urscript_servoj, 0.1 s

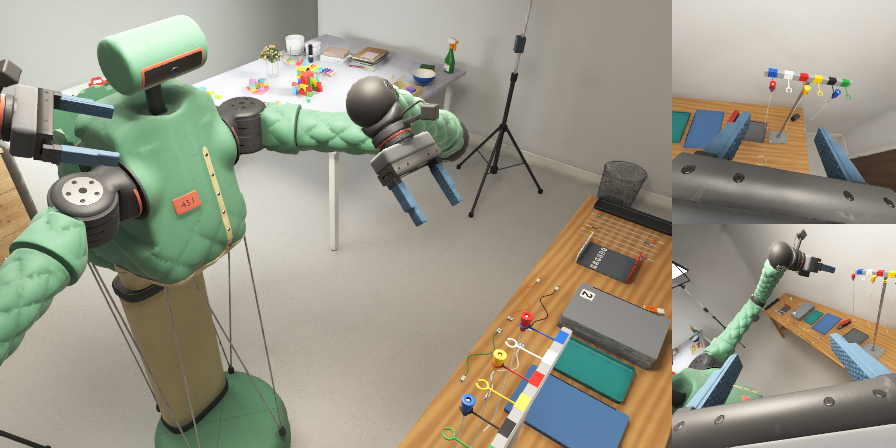R joints 69 65 9 137 -55 83 36, 347 -290 1696, 46 80 -39, 81 -55 -18, 110. L joints 89 28 -55 115 -126 99 59, 763 4 1562, 76 -19 -62, -23 -97 3, 81. Torso joints 866. Camera 1033 -656 2061, -46 64 -61, 81 58 0
servoj([1.2111, 1.1305, 0.1562, 2.3891, -0.9595, 1.4466, 0.6363]) # right
rq_move(0) # right
servoj([1.5517, 0.4905, -0.9613, 2.0068, -2.2023, 1.7311, 1.0355]) # left
rq_move(68) # left
set_torso([0.866])

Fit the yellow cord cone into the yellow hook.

servoj([1.2130, 1.1304, 0.1549, 2.3897, -0.9594, 1.4456, 0.6372]) # right
servoj([1.5592, 0.4155, -1.0160, 1.9057, -2.2478, 1.7436, 1.0545]) # left
rq_move(103) # left
